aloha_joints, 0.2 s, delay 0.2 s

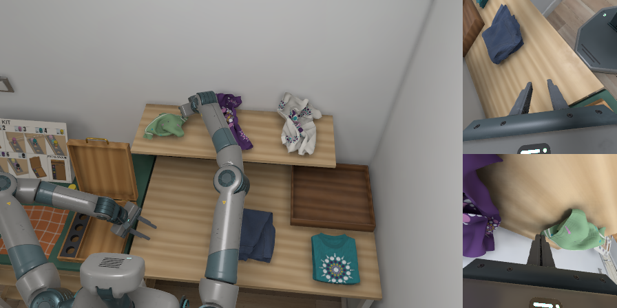R joints 111 7 -106 35 -57 59 -9, 915 -22 395, 50 43 -75, -59 81 7, 1. L joints 114 41 -125 133 78 -37 -25, 489 82 130, 17 -47 -87, -83 41 -38, 40. Torso joints 641. Base. Camera -332 -358 1637, 64 8 -76, 11 -99 -1
[1.995, 0.723, -2.175, 2.328, 1.357, -0.645, -0.440, 0.31, 1.943, 0.119, -1.857, 0.618, -0.987, 1.030, -0.160, 0.01, 0.641, 0.000, 0.000, 0.000]

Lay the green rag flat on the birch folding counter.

[1.995, 0.723, -2.174, 2.329, 1.356, -0.645, -0.438, 0.31, 1.970, 0.131, -1.863, 0.651, -0.998, 1.032, -0.152, 0.01, 0.641, 0.000, 0.000, 0.000]
